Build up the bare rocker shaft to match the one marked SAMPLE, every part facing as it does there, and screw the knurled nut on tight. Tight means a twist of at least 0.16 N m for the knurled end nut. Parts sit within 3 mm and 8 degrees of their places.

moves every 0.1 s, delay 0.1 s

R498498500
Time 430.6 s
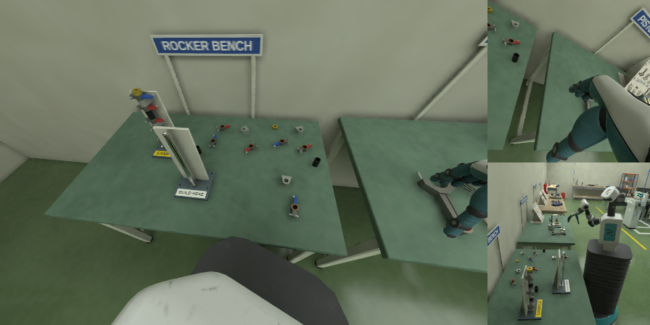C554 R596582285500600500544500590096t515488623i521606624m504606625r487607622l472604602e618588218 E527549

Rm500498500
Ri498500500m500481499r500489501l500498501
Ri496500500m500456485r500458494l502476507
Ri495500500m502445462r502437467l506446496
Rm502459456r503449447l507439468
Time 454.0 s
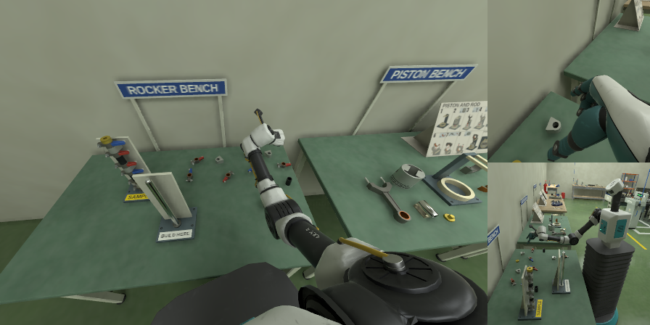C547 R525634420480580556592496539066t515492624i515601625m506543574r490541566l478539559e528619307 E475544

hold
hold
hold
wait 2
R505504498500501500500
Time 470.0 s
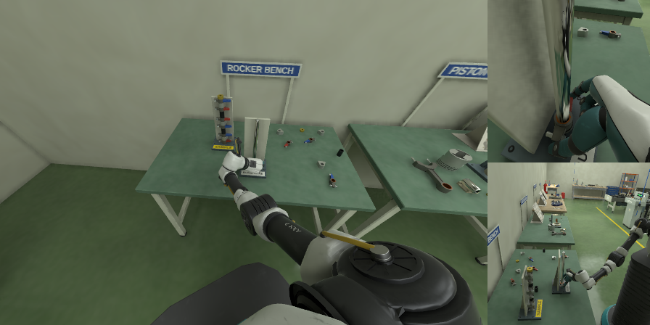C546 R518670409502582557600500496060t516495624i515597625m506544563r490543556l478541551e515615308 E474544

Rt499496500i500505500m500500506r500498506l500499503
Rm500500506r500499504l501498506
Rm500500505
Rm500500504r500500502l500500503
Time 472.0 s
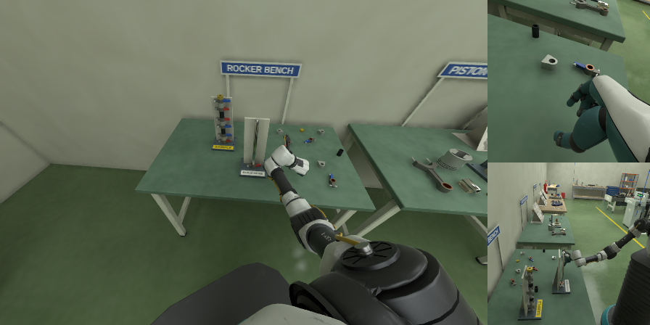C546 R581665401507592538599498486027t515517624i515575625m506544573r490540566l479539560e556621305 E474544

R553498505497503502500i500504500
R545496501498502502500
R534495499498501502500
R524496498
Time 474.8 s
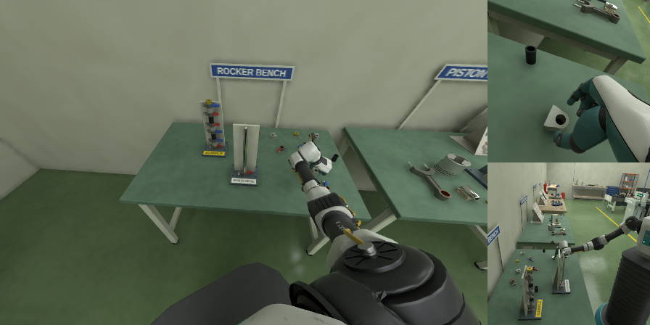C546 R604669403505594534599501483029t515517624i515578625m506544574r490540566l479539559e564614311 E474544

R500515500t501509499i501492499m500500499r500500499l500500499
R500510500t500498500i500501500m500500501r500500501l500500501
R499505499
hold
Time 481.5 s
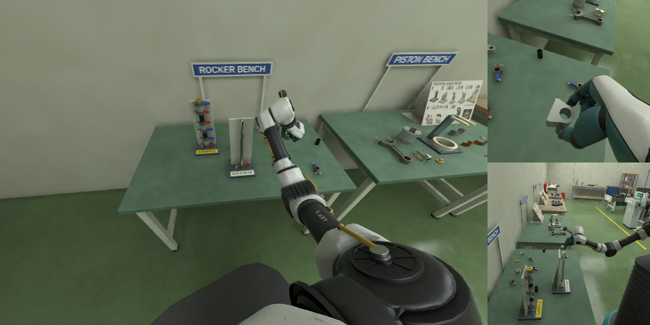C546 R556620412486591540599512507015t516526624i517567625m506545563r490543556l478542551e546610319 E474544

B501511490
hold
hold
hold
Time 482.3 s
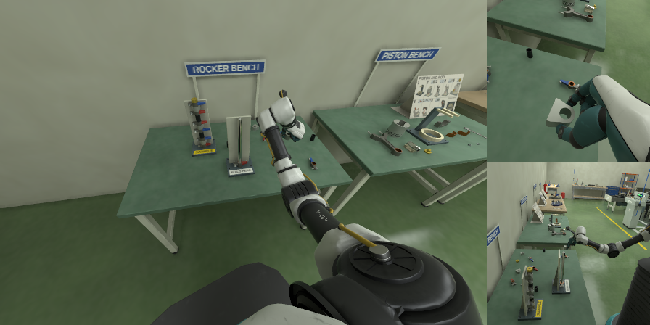C546 R555621411486591539599513507015t516526624i517567625m506545563r490543556l478542551e545610318 E474544

hold
Rt504520494i501480493
hold
R495495499
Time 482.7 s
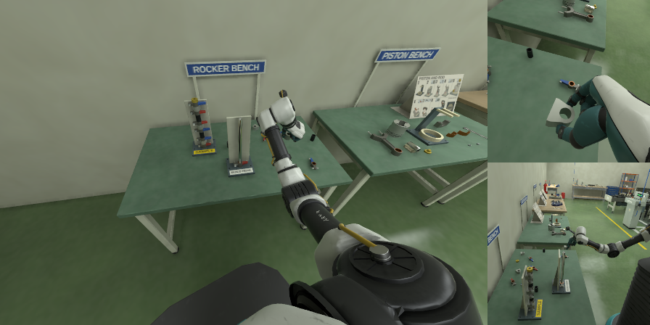C546 R555621411486591539599513507015t516526624i516567625m506545563r490543556l478542551e545610318 E474544

R488492500
R479486501499499499500t500521494i503481494
R471479501499499498500
R464470501500498498500
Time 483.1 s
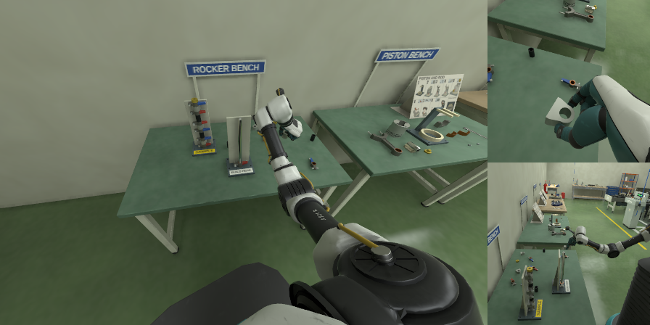C546 R551618412486591539599513507015t519526624i515567625m506545563r490543556l478542551e541608320 E474544

R458463501500498498500
R454458501500498498500
R452459501500498498500
R449462500499497497500
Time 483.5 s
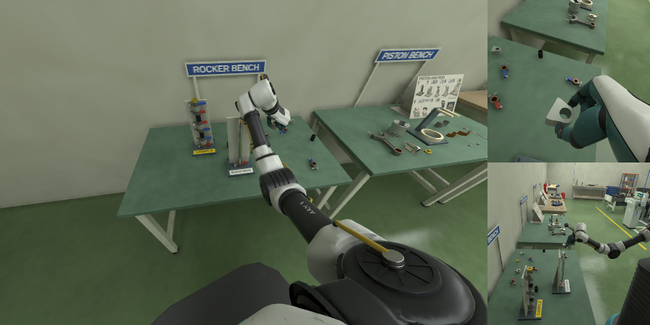C546 R532603413488592538599509510015t518526624i515567625m506545563r490543556l478542551e521597325 E474544

R449468500499497497500t499521494i503480494
R450475500499496497500
R455482499499496496500
R461488498499497496500
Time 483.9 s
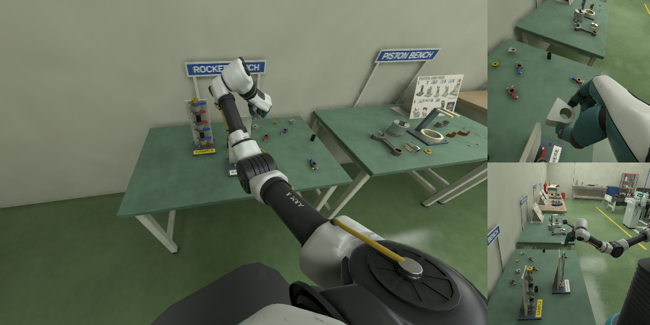C546 R514592413490593536599506514015t516526624i515567625m506545563r490543556l478542551e510587325 E474544

R467492498499497497500
R476498498499497498500
R484502497500498498500
R492503497500499499500
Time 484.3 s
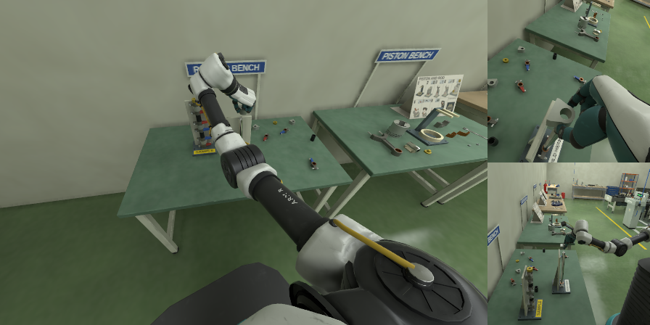C546 R501589413493594534598501518015t515526624i515567625m506545563r490543556l478542551e502580324 E474544

R496501498
hold
hold
hold
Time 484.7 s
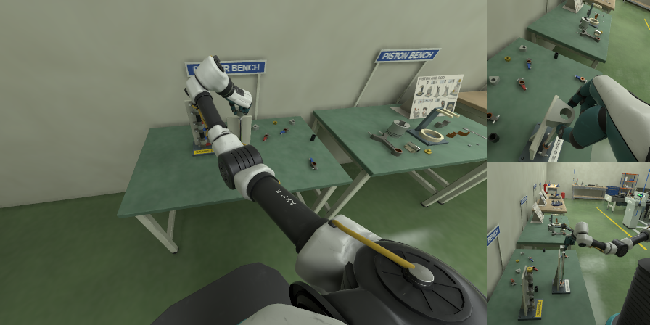C546 R498591413493594534598500519015t515526624i515567625m506545563r490543556l478542551e500580323 E474544

R500500497503499500500
R500503496506498499500
R500506496506498499500
R500505497504498500500
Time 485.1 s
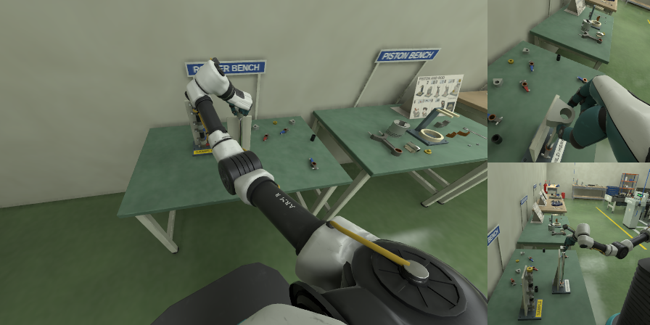C546 R498592412493592539598498521015t515526624i515567625m506545563r490543556l478542551e501586321 E474544

R500506498502499500500
R500506499
R499506498
R499505498
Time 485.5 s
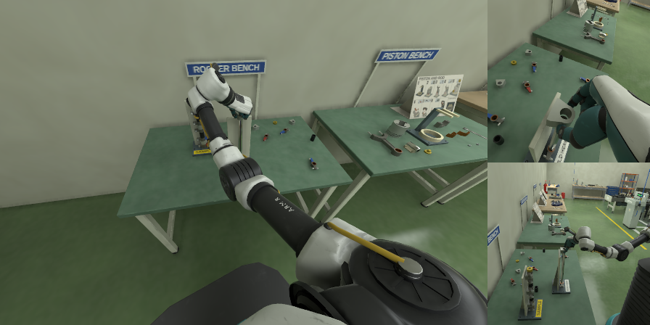C546 R498595412493591540598498522015t515526624i515567625m506545563r490543556l478542551e501589320 E474544

R499503498t500520494i504479493
hold
hold
hold
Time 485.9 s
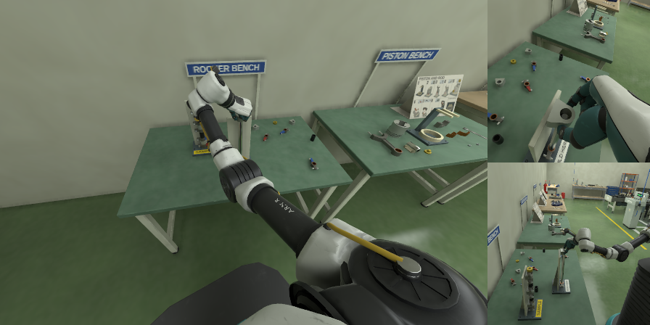C546 R498597412493591540598498522015t513526624i516567625m506545563r490543556l478542551e501590319 E474544

R500504499
R500510499501500500500
R500516498507500501500
R500523497512500503500t504520494
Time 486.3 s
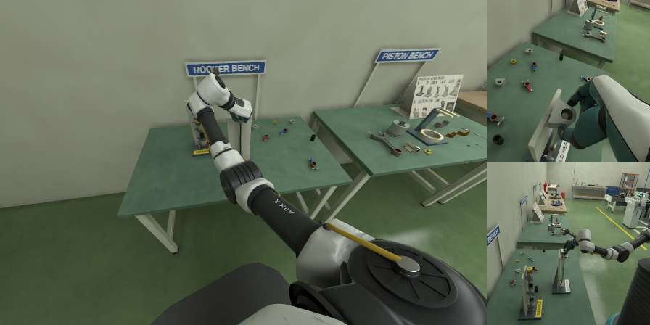C546 R498598412493590542598498522015t513526624i516567625m506545563r490543556l478542551e501591319 E474544

R499537497512499503500
R499545499509499502500
R498550499505500501500t503514496
R498557501502500500500
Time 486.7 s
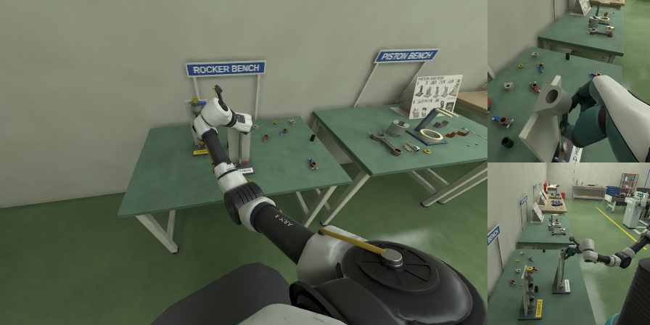C546 R499614412489582556598498522003t514534622i517560623m506545563r490543556l478542551e504607311 E474544

R498561501
R498561501
R498560501
R498559501
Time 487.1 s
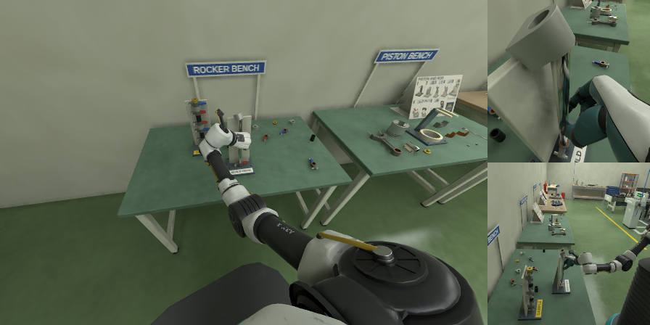C546 R498635412490582557598498522004t513534622i517560623m506545563r490543556l478542551e507612307 E474544

R499557501
R499552501
R499542500
R499531500
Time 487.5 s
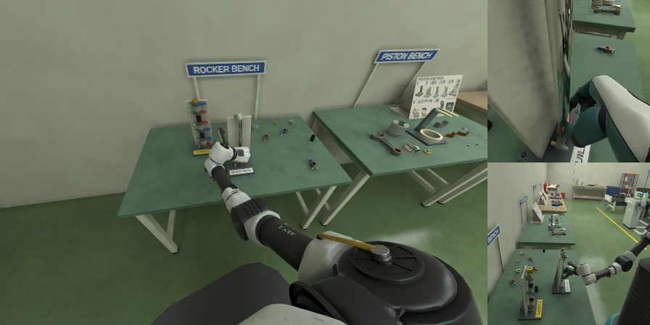C546 R498657412490582557598498522004t513534622i517560623m506545563r490543556l478542551e509614306 E474544

R499522500
R499515501
R499508501
hold
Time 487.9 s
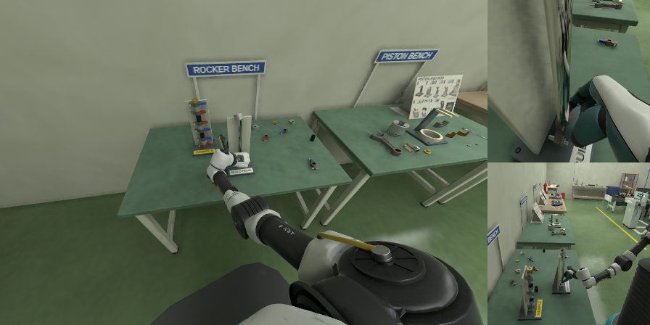C546 R498662412489582557598498522004t513534622i517560623m506545563r490543556l478542551e509614307 E474544

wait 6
Rt502508498i501492498
Rt500501500i500499500
Rt500498500i500502500
Rt500496500i500503500
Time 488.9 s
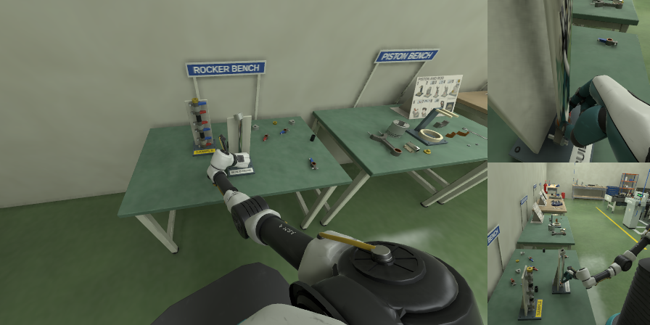C546 R498664412489582556598498522006t513532623i517562624m506545563r490543556l478542551e509614307 E474544

R499499500t501489501i500510501m500499502r500499502l500499501
Rt502483501i499517501m500499506r500498504l500498504
Rt502486501i499513501m500498507r500497505l501497504
Rt501493501m500499507r500499506l501499505
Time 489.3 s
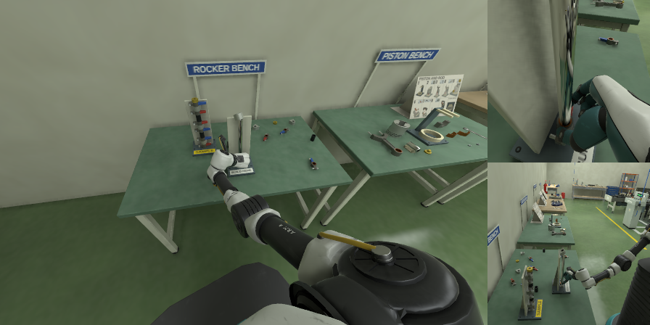C546 R498664412489582556598498522028t515517624i516577625m506543568r490541560l478540554e509613306 E474544

Ri499501501m500500505
Rm500501504r500501503l500500503
R500496496r500500502
R501491490r500500502l500500502
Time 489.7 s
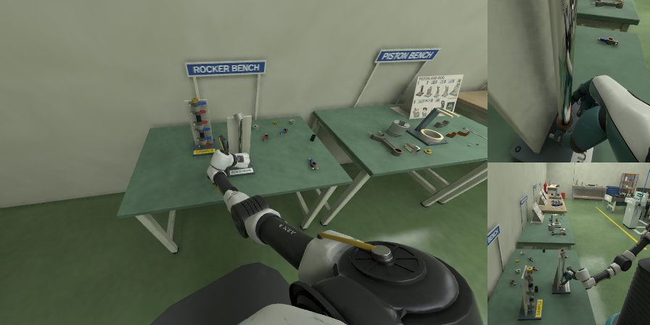C546 R498663412489582556598498522030t515515624i515578626m506544574r490541564l478539558e509614306 E474544

R502484482t500499500i500501500
R504476475r500499501
R503464478497500498500
R500450491494500495500
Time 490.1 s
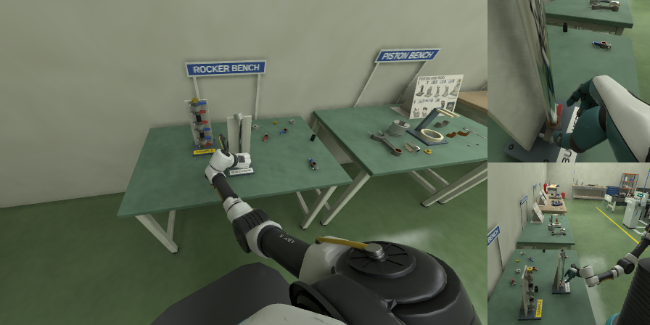C546 R500655404490583555598497522031t515515624i515579626m506544574r490540566l478539559e510621297 E474544

R498437504492501492500
R499433507491501491500
R502432503491502491500
R504432499492503491500
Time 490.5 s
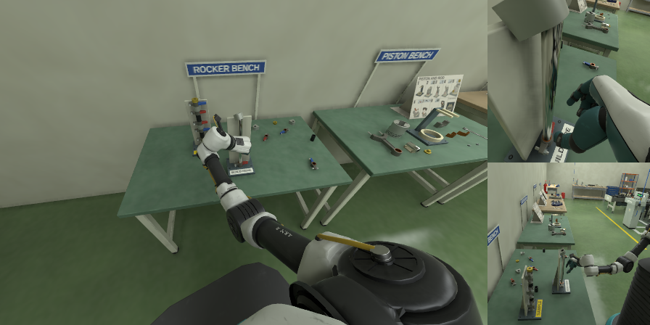C546 R501629405501589545597489522031t515515624i515579626m506544574r490540566l478539559e505611306 E474544

R503432497493502491500
R501432498492501491500
R497438500492499492500
R493447505492496494500
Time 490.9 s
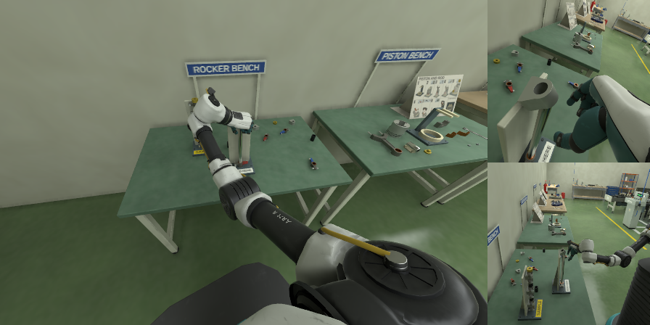C546 R501602404512593535595479522032t515515624i515579626m506544574r490540566l478539559e500596315 E474544

R490462508492494496500
R492476509495495497500
R495488506497497499500
R497495503
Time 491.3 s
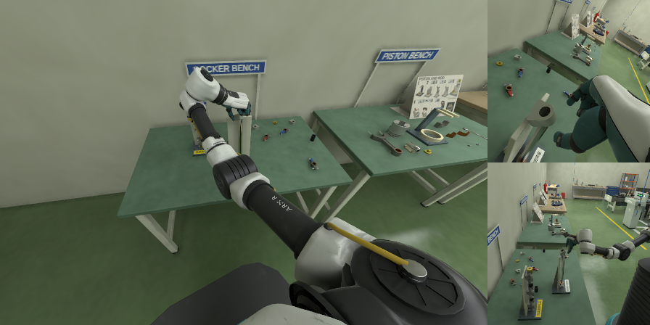C546 R499591407515595528593477530032t515515624i515579626m506544574r490540566l478539559e498585319 E474544

hold
hold
R500498498
R500500500t500502500i500499500
R499503503
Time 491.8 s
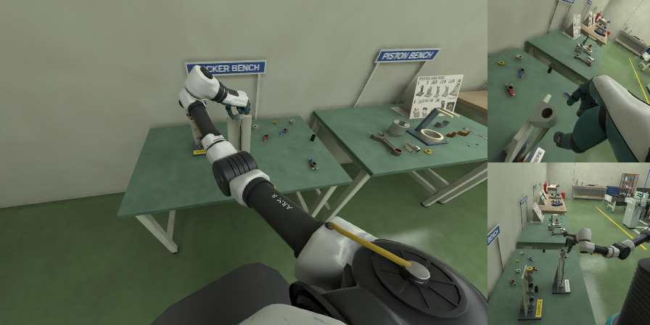C546 R498591408514595527593477530031t515515624i515579626m506544574r490540566l478539559e497583320 E474544

R498506507501500499500
R497508509
R497507509
R498506507501500500500
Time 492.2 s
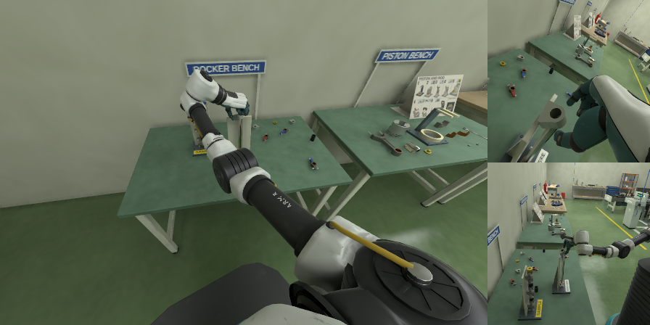C546 R497594412515595528592476530029t515516625i515578626m506544574r490540566l478539559e498581321 E474544

R499504505
hold
R499498499
hold
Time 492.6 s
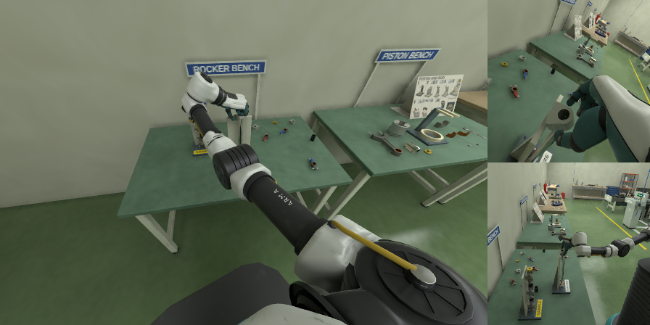C546 R497596414515595528592476530029t515516625i515578626m506544574r490540566l478539559e498579322 E474544

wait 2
Rt500505500i500494500
hold
Ri500494500
Rt500504500i500493500
Rt500504500i500494500
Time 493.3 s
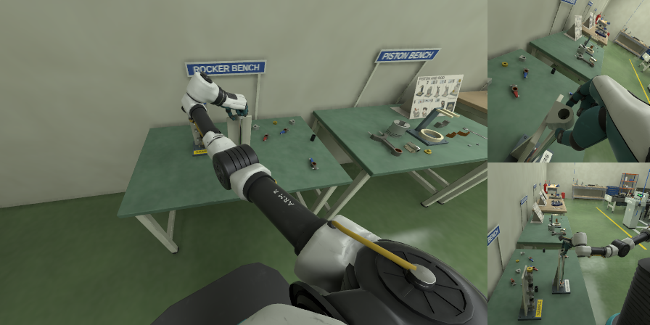C546 R497596414515595528592476530022t515521625i515572626m506544574r490540566l478539559e498579322 E474544

Rt500504500i500493500
Rt500505500i500498500
Rt501507499i501491498
Rt501515496i502483495m500500497r500500497l501500498
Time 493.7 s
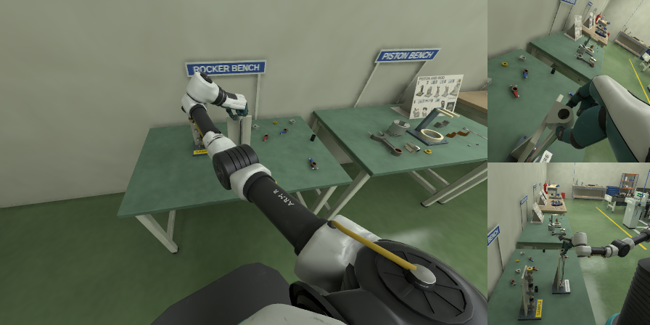C546 R497596414515595528592476530017t515524625i515568626m507544574r490540566l478539559e498579322 E474544

Rt502523493i504475491
Rm500500497r500500497l501500497
Rt502524493i504475491m500500497r500500497
Rm500500497r500500497l500500498
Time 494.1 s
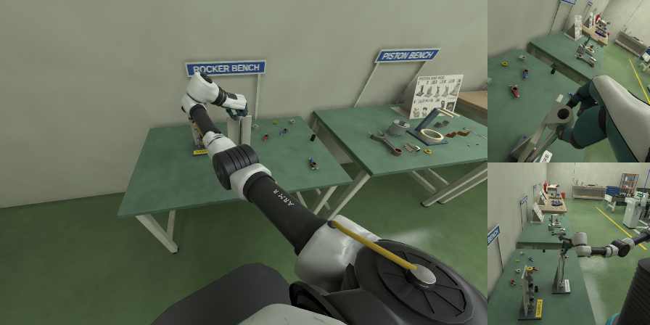C546 R497596414515595528592476530015t515525624i515566626m507544570r490540562l479539556e498579322 E474544

Rm500500497r500500497l500500498
hold
Rm500500497r500501497l500501498
R499495499
R499491499m500500497l500501498
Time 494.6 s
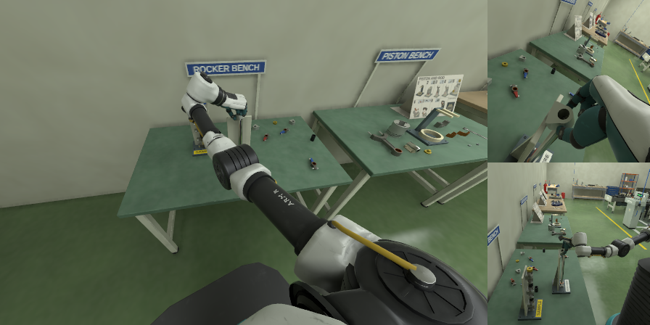C546 R497596414515595528592476530015t515525625i515566626m507544566r490541558l479540553e498578322 E474544

R500491498504500503500
R501494496507501506500m500501498r500501499l500501498
R503497495511502508500
R503496494514503510500
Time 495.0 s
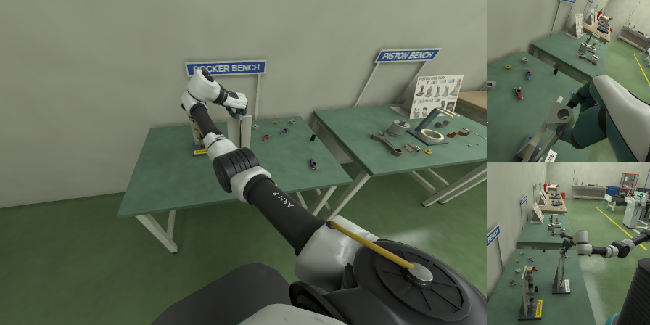C546 R497594414510593534594480528015t515525625i515566626m507545564r490541557l478541551e498581321 E474544

R503498493515502512500m500500499r499501499
R503497493516502512500
R504498494516503512500
R503498494515503511500
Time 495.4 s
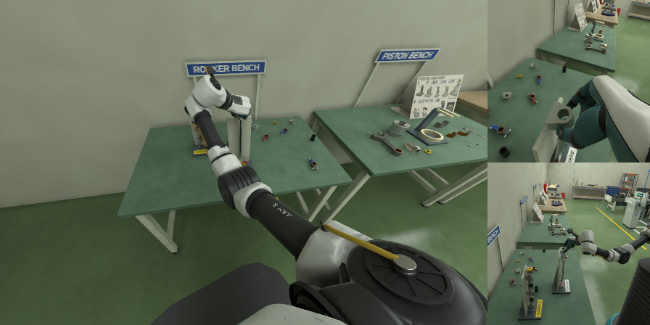C546 R498593413496584554597491521015t515525625i515566626m507545563r490542556l478542551e500593317 E474544

R502499495512502509500
R501498496509501507500
R501498497505501504500
R500498498
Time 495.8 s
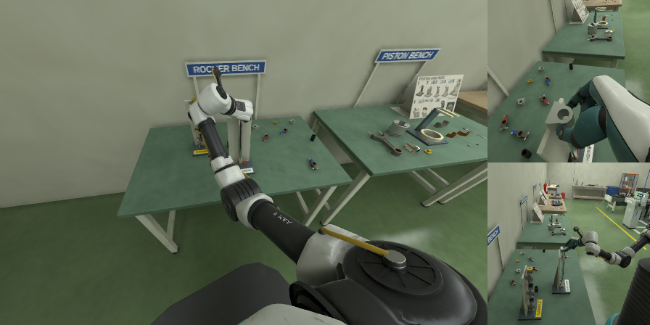C546 R499593412487573567598500518015t515525625i515566626m507545563r490542556l478542551e502602312 E474544

hold
hold
R500500499502499499500
R500502499503499499500
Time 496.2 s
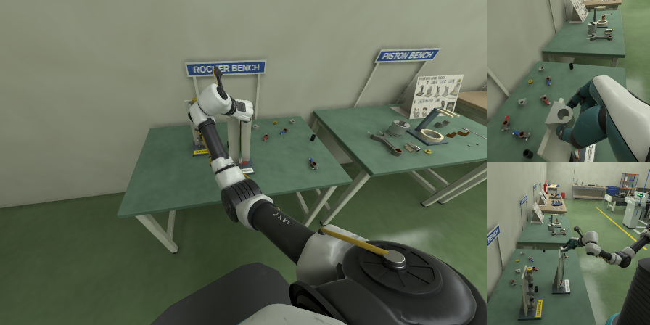C546 R499593412488573567598500518015t515525625i515566626m507545563r490542556l478542551e502602312 E474544

R499503498
R499502498
R499504499501500500500
R500505499
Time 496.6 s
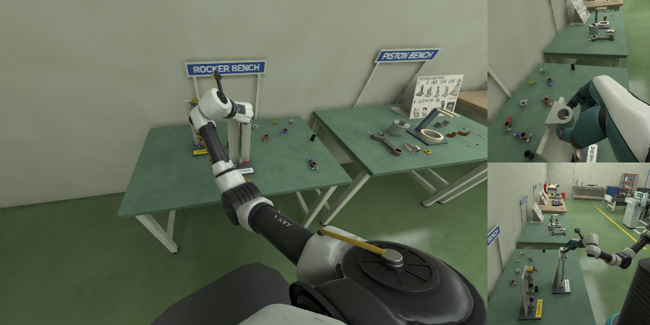C546 R499595412488572569598499519015t515525625i515566626m507545563r490542556l478542551e502604311 E474544

R500504498
R500502498
hold
hold
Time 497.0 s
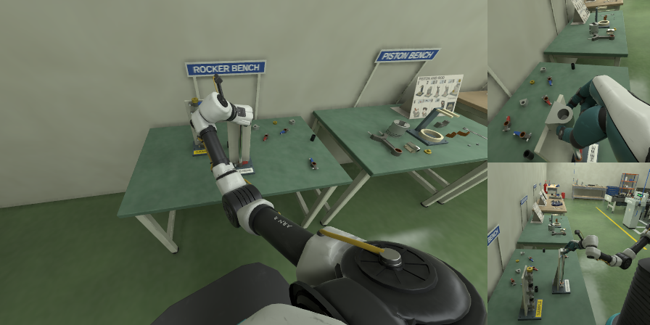C546 R499597412488571569598499519015t515525625i515566626m507545563r490542556l478542551e503606310 E474544

hold
R500504499
R500512498
R499522498
R499531499
